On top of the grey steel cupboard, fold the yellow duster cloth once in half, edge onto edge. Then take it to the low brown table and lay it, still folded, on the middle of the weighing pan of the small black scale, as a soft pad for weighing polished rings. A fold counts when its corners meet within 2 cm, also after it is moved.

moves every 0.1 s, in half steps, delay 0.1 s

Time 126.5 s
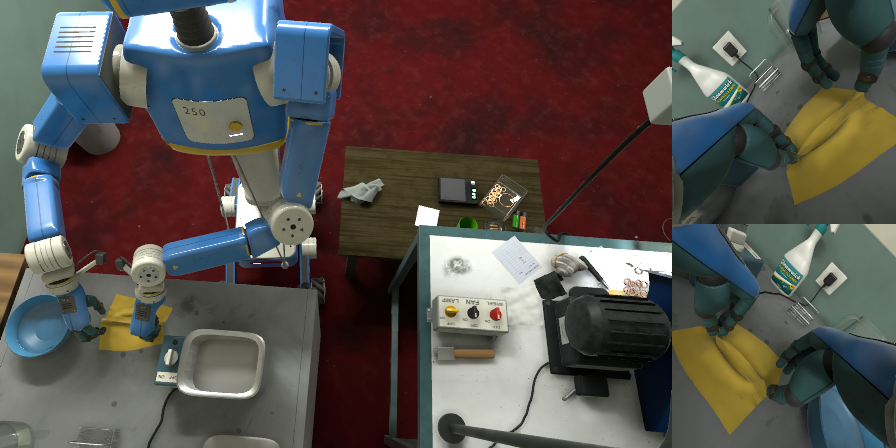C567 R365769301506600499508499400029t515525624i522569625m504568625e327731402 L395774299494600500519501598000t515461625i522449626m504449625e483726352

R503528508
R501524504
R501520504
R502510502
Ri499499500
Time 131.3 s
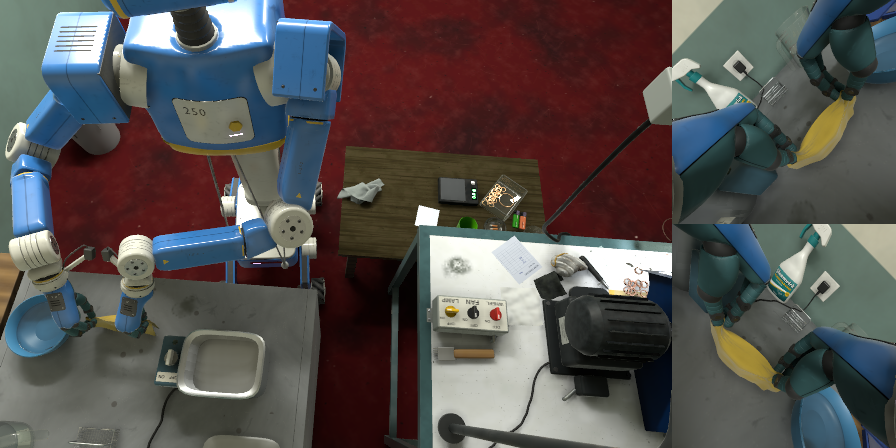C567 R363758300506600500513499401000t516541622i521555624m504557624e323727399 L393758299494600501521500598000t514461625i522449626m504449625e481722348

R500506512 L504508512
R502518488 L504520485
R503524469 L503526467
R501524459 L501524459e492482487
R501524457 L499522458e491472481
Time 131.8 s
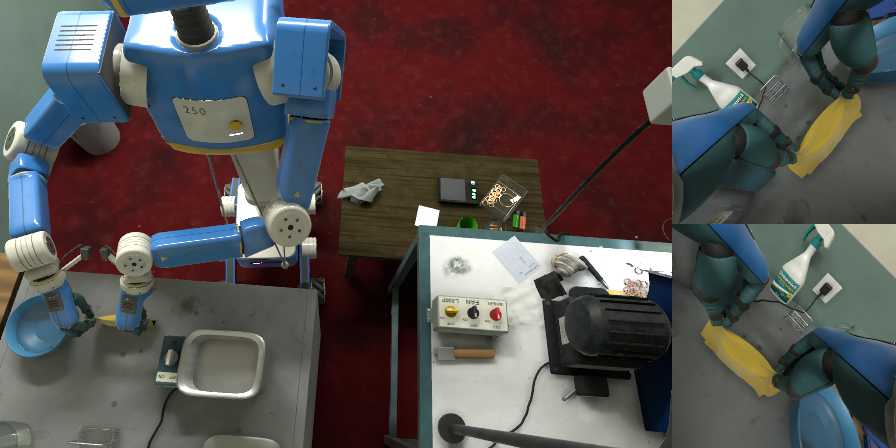C567 R363759301506600500515499401000t516541622i521555624m504557624e324727399 L393760300494600500519501598000t514461625i522449626m504449625e481722349

R501524459 L501522459e490476485
R500524464 L502524465e488480490
R501526467 L501526469e486476488
R502526473 L502526473e486474488
R503524481 L501524480e486478490
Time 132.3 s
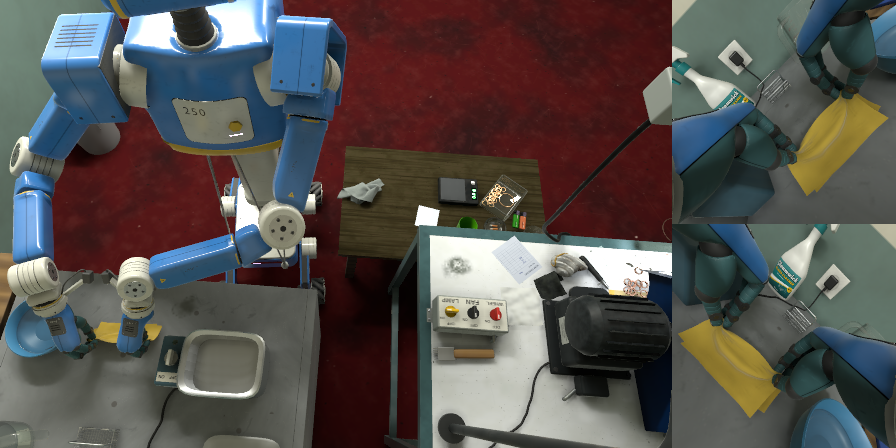C567 R362768289506600501515500401000t516541622i521555624m504557624e328729390 L393768288494600500519501598000t514461625i522449626m504449625e479715345

R502522488 L502522488e487484494
R502518489498500500500 L503518491e488490498
R501508496 L501508496
hold
hold
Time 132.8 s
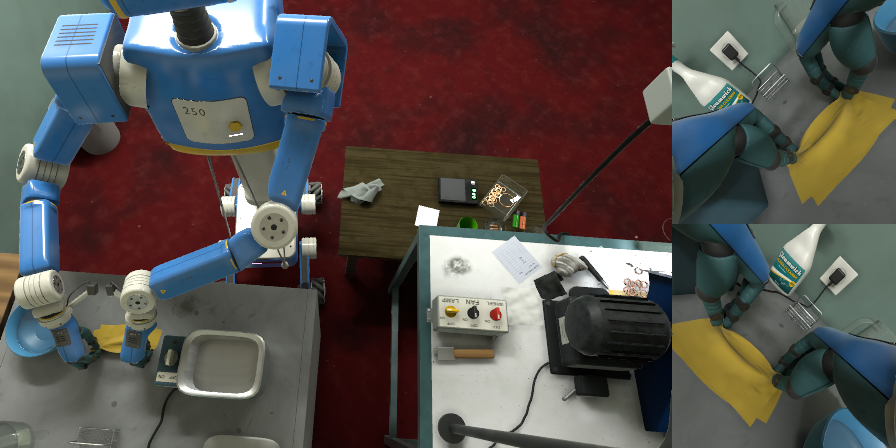C567 R362774284506600500515499401000t516541622i521555624m504557624e331731388 L393774284494600500519501598000t514461625i522449626m504449625e476712343

hold
R502496500t500501500i500499500m500500501 L502496500t502489496i499507497m500502498
R501496496t499494501i500505501m500505501 L502496498t501499498i500497500m500493500e493488495
R503494495t499486502i500512501m500511501 L501494496t501511499i500486500m500485500e492482491
R503492495t499484502i500514501m500512500 L503490493t501515500i499484500m500485500e494480491
R503480495 L501480496t500515500i499484499m500488500e496476488
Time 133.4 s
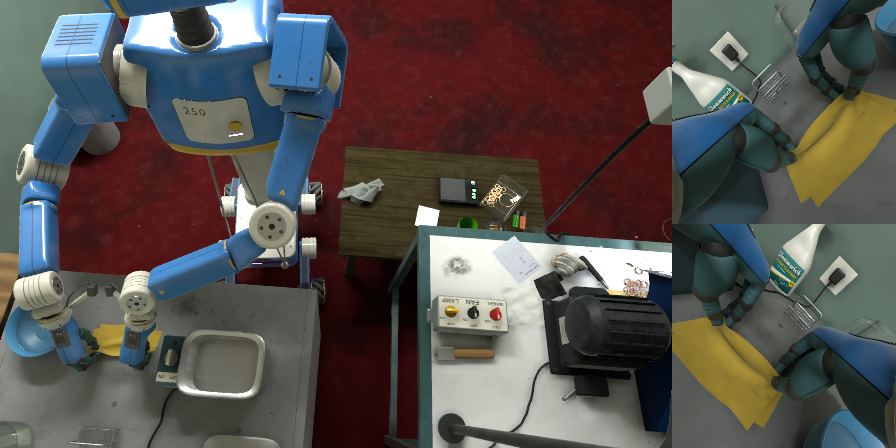C567 R362774284506600500515499401010t515536623i521560625m504561625e331731387 L392774283494600500519501598003t515462624i522446626m504443625e476710342

R501468496m500503500 L501468496t500508500i500492499e499468484
R501462496 L502464498t500503500i500497500e500472486
R501466496 L504468497
R500480498 L504478497
hold
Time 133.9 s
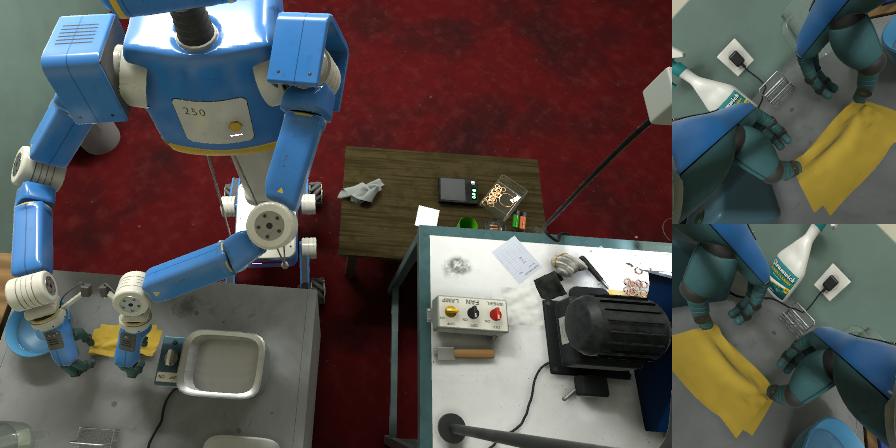C567 R362767282506600500515499401030t515524624i521570625m504569625e330729385 L392767281494600500519501598030t515476624i521431625m504431625e477703339

hold
R502496502
R503498504 L501500506
R504508512492502501500 L504510512492502501500
R504518522486504500500 L505520517486504500500
R504524524486504500500 L505526517486504500500
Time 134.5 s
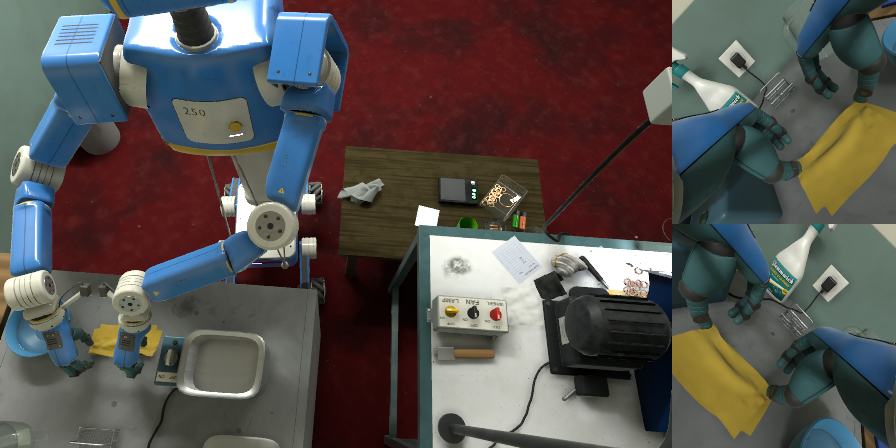C567 R362768282506600498515497401030t515524624i521570625m504569625e330729386 L392768282494600498520503598030t515476624i521431625m504431625e477704339

R503526520488502502500 L502526514488504500500
R504526512494502501500 L503526508
R503524504 L503522504
R502512500 L502512502
hold
